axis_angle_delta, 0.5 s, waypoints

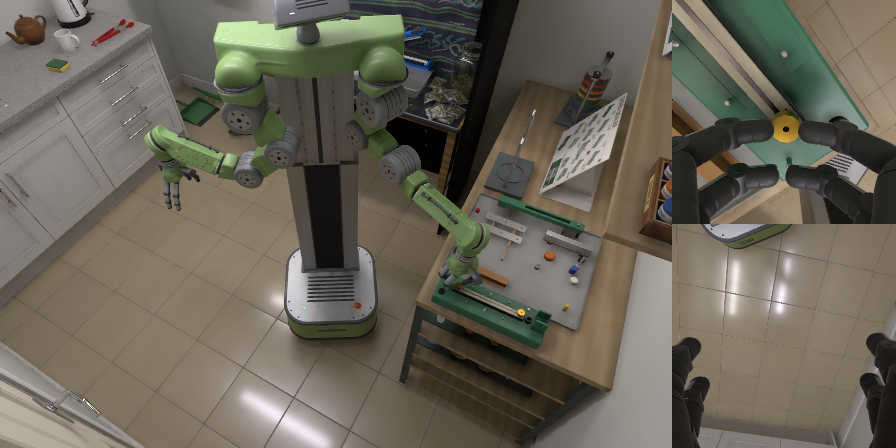R 21 -514 143, 0 0 -100, 95 -31 0, 126, tips 18 -74 147, 18 74 147, -18 74 147, -18 -74 147. L 402 437 78, 0 0 -100, 32 -95 0, 16, tips 18 17 130, 18 -15 130, -18 -11 127, -18 9 127. Base. Camera 1136 76 1341, -62 -2 -79, 2 100 -4

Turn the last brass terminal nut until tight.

right position: 0.0 0.0 0.0; rotation: 0.62 -0.46 0.63 0.2; ring: 0.0 0.0 0.0
left position: 0.4 1.8 -0.1; rotation: 0.01 0.00 -1.00 62.0; gripper: 0.1; thumb: 0.0 -1.1 -0.5; index: 0.0 1.6 -0.8; middle: 0.0 0.8 -0.4; ring: 0.0 -0.8 -0.4
base: 0.0 0.0 0.0
